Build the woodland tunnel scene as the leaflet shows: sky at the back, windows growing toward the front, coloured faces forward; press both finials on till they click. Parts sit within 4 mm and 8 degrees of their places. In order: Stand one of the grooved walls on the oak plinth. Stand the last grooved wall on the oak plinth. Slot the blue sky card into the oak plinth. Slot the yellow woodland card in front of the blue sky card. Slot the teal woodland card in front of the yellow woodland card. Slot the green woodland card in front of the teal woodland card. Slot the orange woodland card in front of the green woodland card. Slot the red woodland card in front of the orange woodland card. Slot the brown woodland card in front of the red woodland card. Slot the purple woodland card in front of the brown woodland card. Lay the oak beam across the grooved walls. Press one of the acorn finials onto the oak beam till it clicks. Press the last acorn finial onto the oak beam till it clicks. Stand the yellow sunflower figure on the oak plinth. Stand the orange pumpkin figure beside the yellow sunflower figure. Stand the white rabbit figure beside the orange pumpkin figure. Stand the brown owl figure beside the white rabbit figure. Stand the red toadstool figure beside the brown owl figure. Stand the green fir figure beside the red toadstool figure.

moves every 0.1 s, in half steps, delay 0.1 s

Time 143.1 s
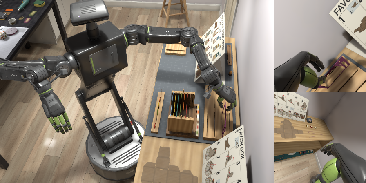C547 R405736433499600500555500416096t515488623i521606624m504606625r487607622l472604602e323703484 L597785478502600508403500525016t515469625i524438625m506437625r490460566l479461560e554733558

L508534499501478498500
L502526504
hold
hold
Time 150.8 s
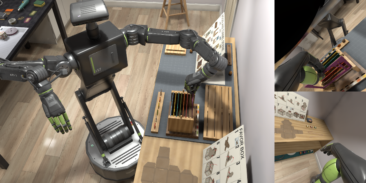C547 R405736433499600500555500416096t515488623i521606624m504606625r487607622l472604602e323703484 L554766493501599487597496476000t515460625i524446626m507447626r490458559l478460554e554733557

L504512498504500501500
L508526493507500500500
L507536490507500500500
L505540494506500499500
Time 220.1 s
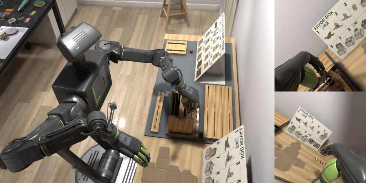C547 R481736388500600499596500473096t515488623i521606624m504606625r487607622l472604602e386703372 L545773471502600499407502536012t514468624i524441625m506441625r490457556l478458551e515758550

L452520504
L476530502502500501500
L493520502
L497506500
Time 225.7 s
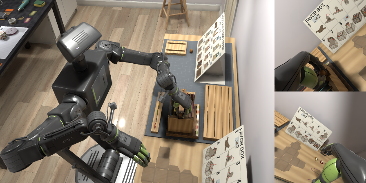C547 R481736388500600499596500473096t515488623i521606624m504606625r487607622l472604602e386703372 L538783471495600500407496536011t514468624i524441626m506441626r490457556l478458551e513765551

L498502503502500501500t503475490i498513495m500511494
L496508505503500502500t504473489i497514495m500513494
L495512506503500502500t504473489e502496501
L492516507505500504500m499514493
L492524507i497514494
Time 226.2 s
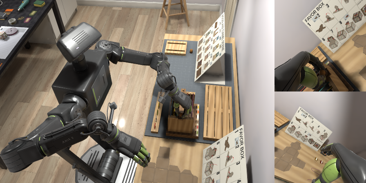C547 R481736388500600499596500473096t515488623i521606624m504606625r487607622l472604602e386703372 L538784471495600501407495536011t514467624i524441626m506440625r490457556l478458551e513764551

L491530508504500505500
L491530508
L491528508
L492520507504502505500
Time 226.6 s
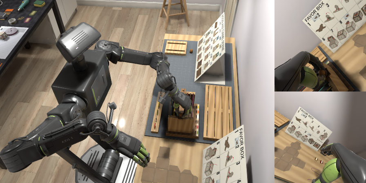C547 R480736388500600499596500473096t515488623i521606624m504606625r487607622l472604602e386703372 L538784471496600501407495535010t514466624i524441625m506440625r490457556l478458551e513764551

L494510505502502504500
L496500502500500503500
L497492500500500500500
L499490502
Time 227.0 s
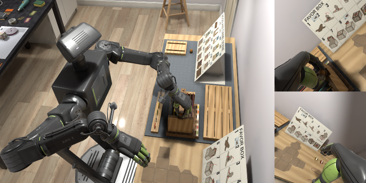C547 R481736388500600499596500473096t515488623i521606624m504606625r487607622l472604602e386703372 L538784471495600501407495536011t514466624i524441625m506440625r490457556l478458551e513764551

hold
L498494503
hold
hold
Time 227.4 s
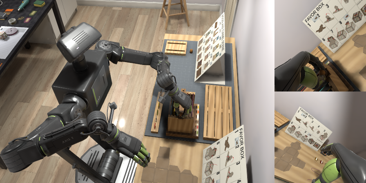C547 R481736388500600499596500473096t515488623i521606624m504606625r487607622l472604602e386703372 L538783471495600501407495536011t514466624i524441625m506440625r490457556l478458551e513764551

L498500503
L498504503500500500500t503480493i498511496m500511495
Lt501493498i499504499m500504499
Lt500501500i500499500m500499500
Lt500503500i500497500m500497500
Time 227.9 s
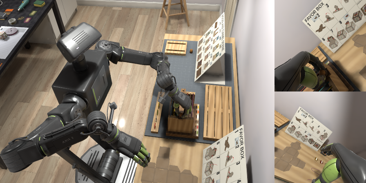C547 R481736388500600499596500473096t515488623i521606624m504606625r487607622l472604602e386703372 L538784471496600501407495536012t514467624i525441626m506440625r490457556l478458551e513764551

Lt500505500i500495500m500495500
Lt501506500i500493500m500494500r500502504l501502503
Lt501503501i499495500r500501503l500501503
Li499498500m500498500r500502506l501502505
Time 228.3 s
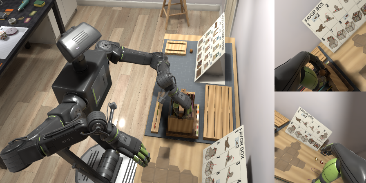C547 R481736388500600499596500473096t515488623i521606624m504606625r487607622l472604602e386703372 L538784471495600502407495536024t514473624i525434626m506434625r490458558l478459553e513764551

Lt501500500r500500504l500501503
Lr500500504
Lr500500502l500500502
Lr500500502
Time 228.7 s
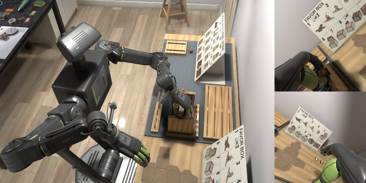C547 R481736388500600499596500473096t515488623i521606624m504606625r487607622l472604602e386703372 L538784471495600502407495536025t515473624i524433626m506433626r490459564l478460557e513764551

Lr500500502
L500494503l500500502
L500472503r500501501
L502452511500498500500t500503500i500497500m500497500l501500501
L509456549500490500500
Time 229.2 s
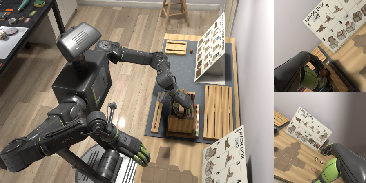C547 R481736388500600499596500473096t515488623i521606624m504606625r487607622l472604602e386703372 L538780471495600501407495536025t515473624i524433626m506433626r490459566l478461559e514762550

L519470589498482499500t500503500i500497500
L524486615498478499500
L526494626500476500500
L527500627500474500500e473494597
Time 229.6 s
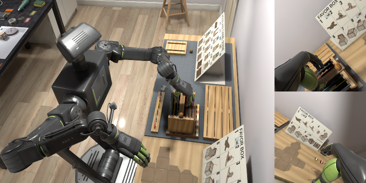C547 R481736388500600499596500473096t515488623i521606624m504606625r487607622l472604602e386703372 L542775490496600500403496523032t515477624i524430626m506430626r490460566l479460559e511761567

L527500622501474498500
L527498622501476498500
L525498623500476500500
L527500625500476500500
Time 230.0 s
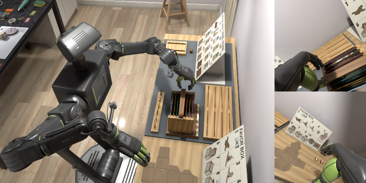C547 R481736388500600499596500473096t515488623i521606624m504606625r487607622l472604602e386703372 L548775516497600499400497505032t515477624i524430626m506430626r490460566l479460559e503759587

L527500622501476498500
L525498623501474498500
L527498625501474498500
L527500625501474498500e445468561
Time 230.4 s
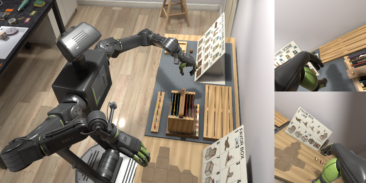C547 R481736388500600499596500473096t515488623i521606624m504606625r487607622l472604602e386703372 L555776546498600499401497484032t515477624i524430626m506430626r490460566l479460559e491756602

L525500623500476497500
L525498623500474497500
L525498623501474498500
L525498621501476498500
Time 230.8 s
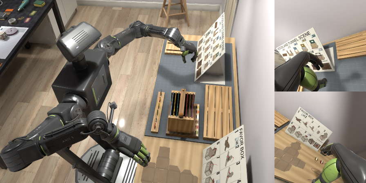C547 R481736388500600499596500473096t515488623i521606624m504606625r487607622l472604602e386703371 L561776572499600498406498466032t515477624i524430626m506430626r490460566l479460559e481749612

L527498622501476498500
L525498623501474498500
L524498622501474498500
L525498623501474498500
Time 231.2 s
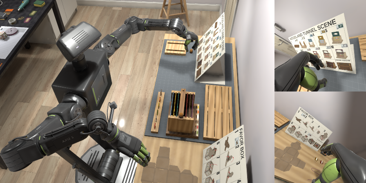C547 R481736388500600499596500473096t515488623i521606624m504606625r487607622l472604602e386703371 L566776599499600498414498449032t515477624i524430626m506430626r490460566l479460559e476745615

L526498619502474497500
L525498618502476497500
L526500619502476497500
L524516615504476498500
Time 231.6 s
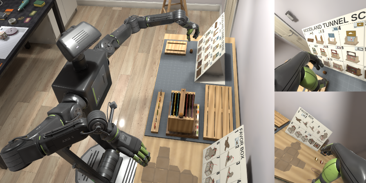C547 R481736388500600499596500473096t515488623i521606624m504606625r487607622l472604602e386703371 L571776622500600498423499436032t515477624i524430626m506430626r490460566l479460559e478746614

L522540604503478500500
L516576576503484500500
L509602544502490497500e510524490
L502610517
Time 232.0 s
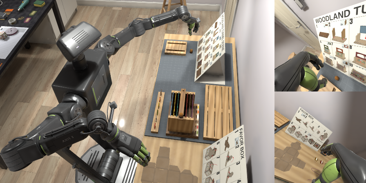C547 R481736388500600499596500473096t515488623i521606624m504606625r487607622l472604602e386703372 L576792642501600499434500425032t515477624i524430626m506430626r490460566l479460559e484751610

L499606502
L499584494
L498558496
L498528496
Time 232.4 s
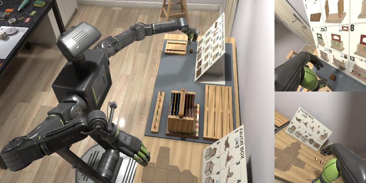C547 R481736388500600499596500473096t515488623i521606624m504606625r487607622l472604602e386703372 L576809643502600499434500425032t515477624i524430626m506430626r490460566l479460559e484757608

L497508498
hold
hold
hold
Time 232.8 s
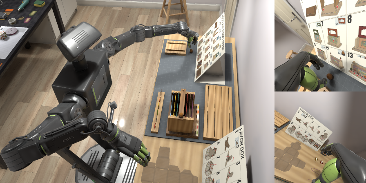C547 R481736388500600499596500473096t515488623i521606624m504606625r487607622l472604602e386703372 L576812643502600499434501425032t515477624i524430626m506430626r490460566l479460559e484757608

hold
L497496498
L498494496
hold
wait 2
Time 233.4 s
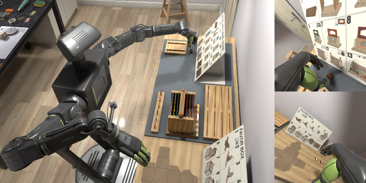C547 R481736388500600499596500473096t515488623i521606624m504606625r487607622l472604602e386703372 L576812642502600499434501425032t515477624i524430626m506430626r490460566l479460559e484757608

L496514495500498503500
L496530492t500499500i500501500m500501500
L496534492500500503500t500495499i500503499m500503499r500500499
L495532496t500499500i500501500m500501500r500500501
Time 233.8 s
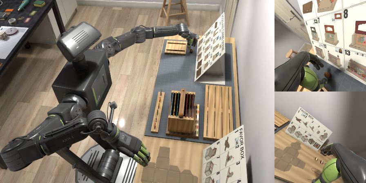C547 R481736388500600499596500473096t515488623i521606624m504606625r487607622l472604602e386703372 L576818641500600499434499425028t515474624i524431625m506432625r490460565l479460559e485759606

L496532499t500496500i500502500m500502500r499500500
L498528499t501493499i500504499m500503499r500500498l500500498
L498516499t500501500i500501500m500501500r500499500l500501500
Lt500503500m500499500r500500501
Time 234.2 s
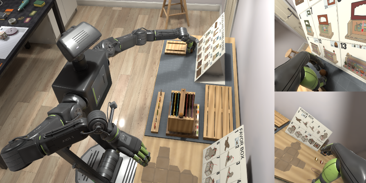C547 R481736388500600499596500473096t515488623i521606624m504606625r487607622l472604602e386703372 L576823641500600499434499425022t516470623i524434625m506434625r490460565l479461558e486762604

hold
Lt500497500i500504500m500504500
Lt500497500i500505500
Lt500497501i500505500m500505500
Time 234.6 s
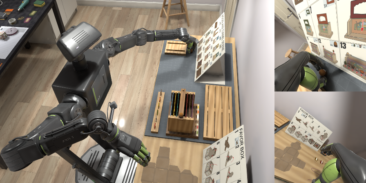C547 R481736388500600499596500473096t515488623i521606624m504606625r487607622l472604602e386703372 L576823641500600499434499425020t515471624i524437625m506436625r490460566l479461559e486762604

Lt500497501i500505500m500505500
Lt500497500i500505500m500504500
Lt500495500i500505500m500505500
Lt500499500i500501500m500505500
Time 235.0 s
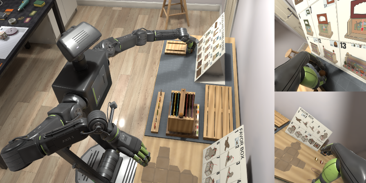C547 R481736388500600499596500473096t515488623i521606624m504606625r487607622l472604602e386703372 L576823641500600499434499425014t515470625i524441626m506441626r490460566l479461559e486762604

Lt500496499i499502499m500501499
Lt501491497i499504498m500502498r500500498l500499499
Lt501488496i499505498m500503497r500500497l501500497
Lm500504498r500500497l501499497
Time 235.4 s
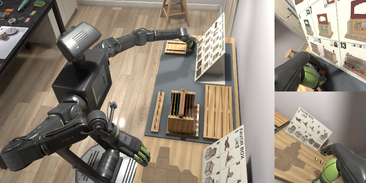C547 R481736388500600499596500473096t515488623i521606624m504606625r487607622l472604602e386703372 L576823641500600499434499425012t515468624i524441625m506440625r490460564l479461557e486762604

Li499506498m500505498r500500497
Lr500500497l501500498
Lr500500497l500500498
Lr500500497l500500498
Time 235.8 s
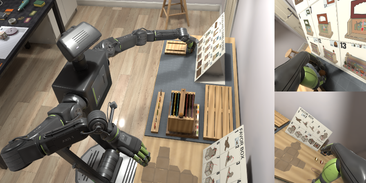C547 R481736388500600499596500473096t515488623i521606624m504606625r487607622l472604602e386703372 L576823641500600499434499425012t515468624i524441625m506441625r490460561l479461555e486762604

L497492500t501489497r500499497l500500498
L498470499l500499498
L498442499r500499498l500499498
L498408493500502500500
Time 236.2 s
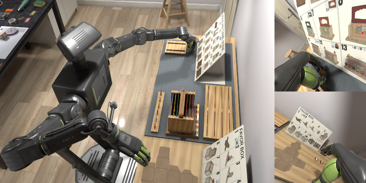C547 R481736388500600499596500473096t515488623i521606624m504606625r487607622l472604602e386703372 L576817641500600500434500424012t515468624i524441625m506441625r490459558l478460552e485760606

L495386484500504500500
L489376467500508500500r500499499l500499499
L485382449500512500500
L482396430498516499500
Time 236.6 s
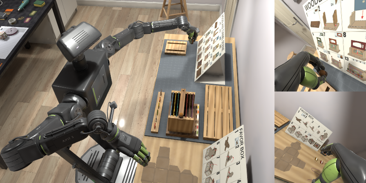C547 R481736388500600499596500473096t515488623i521606624m504606625r487607622l472604602e386703372 L574790633500600500429501429012t515468624i524441625m506441625r490458556l478459551e480751612

L478412412497520500500r499499499e477464521
L474432394499526502500
L471450384499528502500
L469470380499528502500
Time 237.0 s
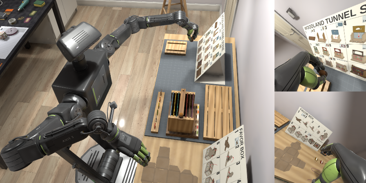C547 R481736388500600499596500473096t515488623i521606624m504606625r487607622l472604602e386703372 L569778614500600501419501441012t515468624i524441625m506441625r490458556l478458551e475745616

L469482375499530502500
L468492372499530502500
L468496372497530500500
L468500372497532500500
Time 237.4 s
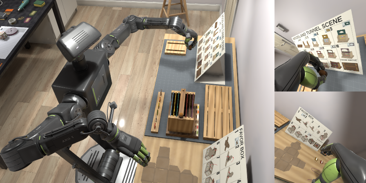C547 R481736388500600499596500473096t515488623i521606624m504606625r487607622l472604602e386703372 L563776588501600501408501460012t515468624i524441625m506441625r490458556l478458551e475745615

L469500375499532502500
L469498375500530500500
L469498375498530499500e541524468
L467498373497530500500
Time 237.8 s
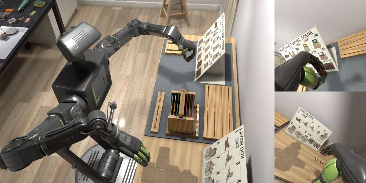C547 R481736388500600499596500473096t515488623i521606624m504606625r487607622l472604602e386703372 L556776558501600501401501484012t515468624i524441625m506441625r490458556l478458551e482751610

L467498376499530502500
L469498375500530500500
L469498377500530500500
L470498383500528500500
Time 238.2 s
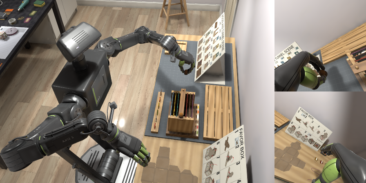C547 R481736388500600499596500473096t515488623i521606624m504606625r487607622l472604602e386703372 L550776531501600501400501506012t515468624i524441625m506441625r490458556l478458551e494758599

L470498393498526499500
L477506421498520499500
L485514456500512500500
L493512482
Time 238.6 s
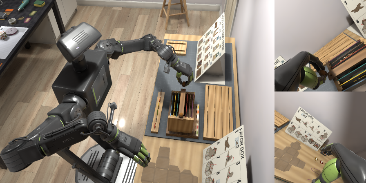C547 R481736388500600499596500473096t515488623i521606624m504606625r487607622l472604602e386703372 L546777516502600501402501519012t515468624i524441625m506441625r490458556l478458551e501762588

hold
hold
hold
hold
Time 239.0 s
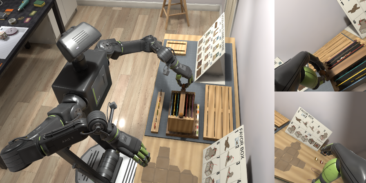C547 R481736388500600499596500473096t515488623i521606624m504606625r487607622l472604602e386703372 L546778516502600500402501519012t515468624i524441625m506441625r490458556l478458551e501762588

hold
hold
hold
L499500504e498494506
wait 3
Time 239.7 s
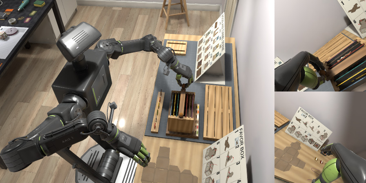C547 R481736388500600499596500473096t515488623i521606624m504606625r487607622l472604602e386703372 L546778516502600500402501519012t515468624i524441625m506441625r490458556l478458551e501762588

L497506500497500500500
L497512500496500499500
L497510500
hold
hold
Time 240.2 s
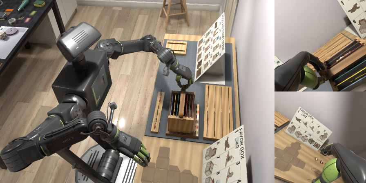C547 R481736388500600499596500473096t515488623i521606624m504606625r487607622l472604602e386703372 L546780516502600499402502519012t515468624i524441625m506441625r490458556l478458551e500763589

hold
hold
L496496502498500499500
hold
hold
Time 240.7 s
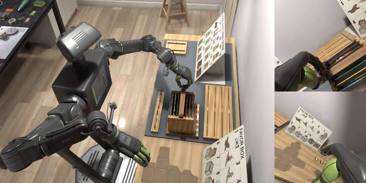C547 R481736388500600499596500473096t515488623i521606624m504606625r487607622l472604602e386703372 L546780516502600498402503519012t515468624i524441625m506441625r490458556l478458551e500763590

L499504502
L499510502
L499512502
L499510502
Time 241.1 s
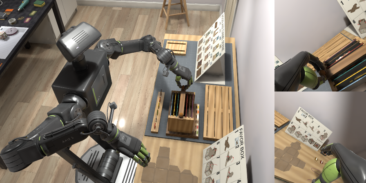C547 R481736388500600499596500473096t515488623i521606624m504606625r487607622l472604602e386703372 L546782516502600498402503519012t515468624i524441625m506441625r490458556l478458551e499763590

hold
hold
hold
L496504502t502482494i498510496m499509496r500500501
L495510504499500502500t503474490i497514495m499513494
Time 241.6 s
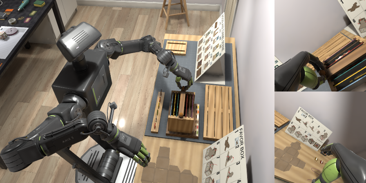C547 R481736388500600499596500473096t515488623i521606624m504606625r487607622l472604602e386703372 L546783516502600498402503519012t515468624i524441625m506441625r490458556l478458551e499764590

L492516504t503473490i497515495r500499500
L492516504500500503500t503474490m499513494
L491522506502500507500i497515494
L491528506m500514493
